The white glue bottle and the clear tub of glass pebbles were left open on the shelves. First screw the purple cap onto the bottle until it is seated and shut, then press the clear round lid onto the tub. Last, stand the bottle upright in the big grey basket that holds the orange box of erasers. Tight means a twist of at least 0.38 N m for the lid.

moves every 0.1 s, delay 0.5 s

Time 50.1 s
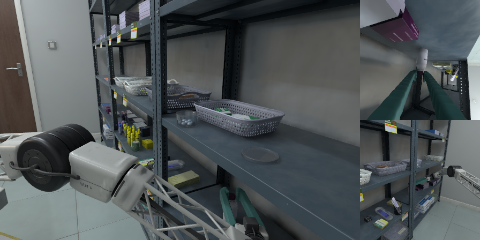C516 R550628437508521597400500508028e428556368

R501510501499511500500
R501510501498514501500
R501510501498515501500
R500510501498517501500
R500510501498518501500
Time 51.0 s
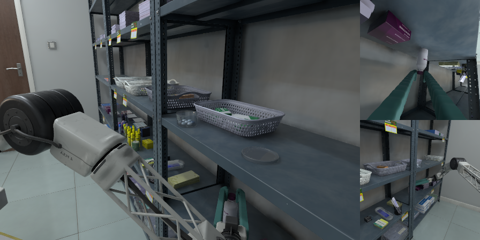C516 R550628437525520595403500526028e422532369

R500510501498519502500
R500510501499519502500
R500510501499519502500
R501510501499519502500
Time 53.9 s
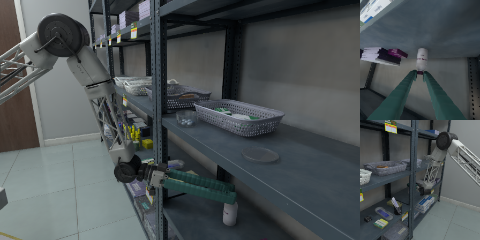C516 R550628437597521490510500600029e405485441

R500500500500494500500
R500499500500487500500
R500499499500482500500
R500500499501479500500
R499501500501477500500
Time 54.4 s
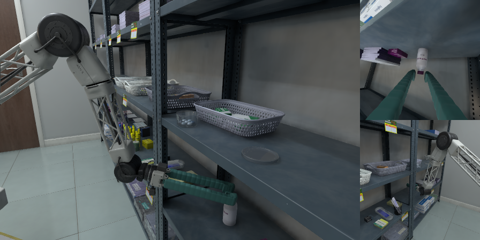C516 R550628437597521490510500600043e405485441

R499500500501476500500
R499500500500476500500
R499501500500475500500
R499500500500475500500
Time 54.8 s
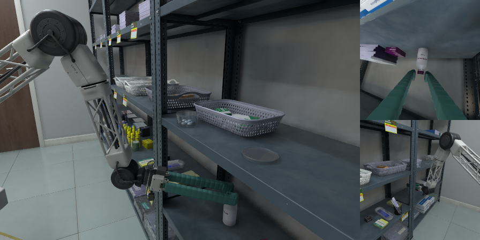C516 R551628437598521501499501600043e406484429

R499500498501475500500
R499500499500475500500
R499501498500474500500
R499499499500473500500
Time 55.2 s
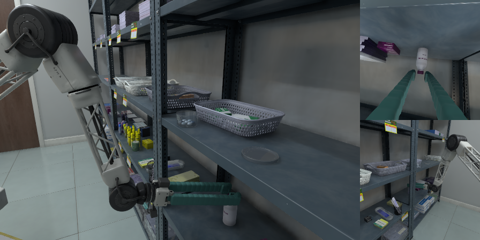C516 R551628437593521530470500595043e407486406

R499502498500473500500
R499501499501475500500
R499501499501477500500
R499500500501480499500
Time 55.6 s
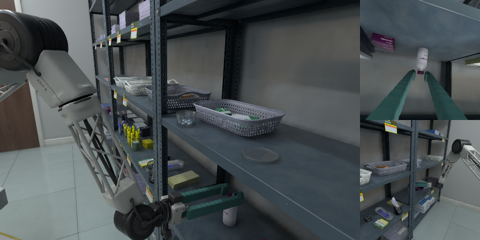C516 R551628437578521559440500580043e409494386

R499500501501482499500
R500500501502484499500
R500500501502485499500
R500500501503487499460
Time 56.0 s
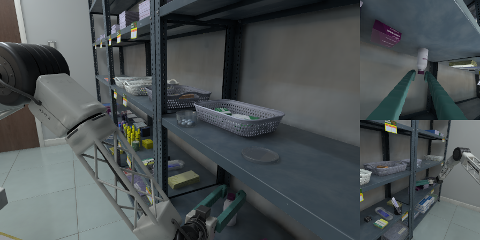C516 R551628437547522585412500548043e415513373

R500499502503492499460
R500500501503497499460
hold
hold
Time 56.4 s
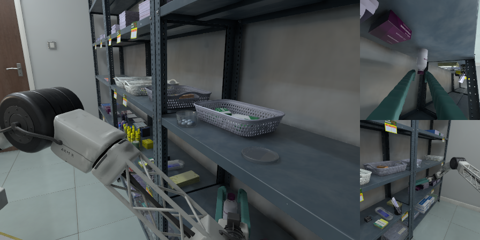C516 R550628437521523595402499521043e424537369

R500499501500500500463
hold
hold
hold
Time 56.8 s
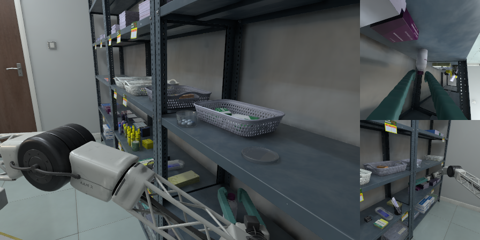C516 R550628437507523597400499508043e428556369

hold
hold
R500502500
R500506500
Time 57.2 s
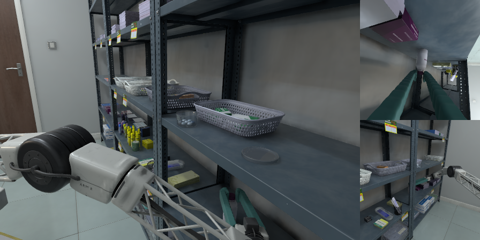C516 R550628437508521597400499508029e428557368

R500508500500503500500
R501509500499508500500
R501510501498512500500
R500510501498515500500
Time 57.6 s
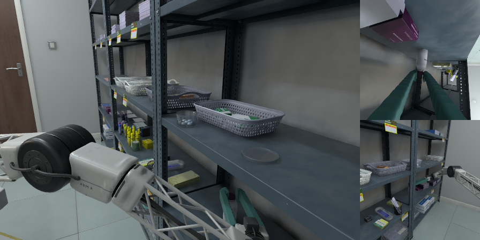C516 R550628437508521597400499508028e428557368

R500510501498516500500
R500510501498517501500
R501510501497518501500
R501510501498518501500
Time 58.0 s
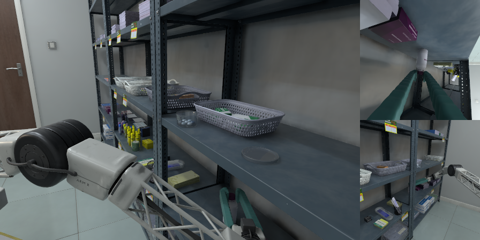C516 R550628437513520597401500513028e427550368

R501510501498518502500
R501510501498518502500
R501510501498519501500
R500510500499519501500
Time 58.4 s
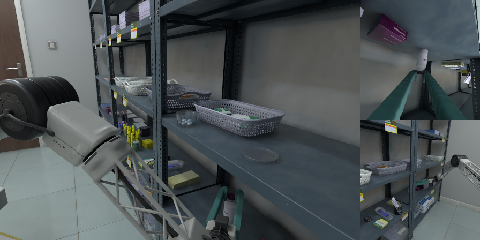C516 R550629437536519591407500537028e419524370

R500510500499519502500
R501510500499519502500
R501510501498520502500
R501510500499520502500
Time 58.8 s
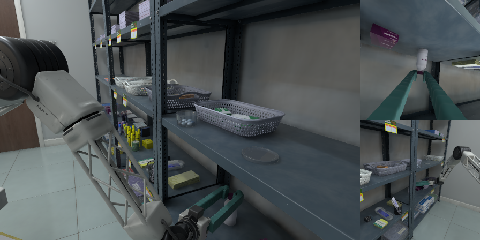C516 R550629437559520578421500561028e413505376

R501510500499520502500
R501510500499520502500
R501510500499521502500
R500510499500521501500
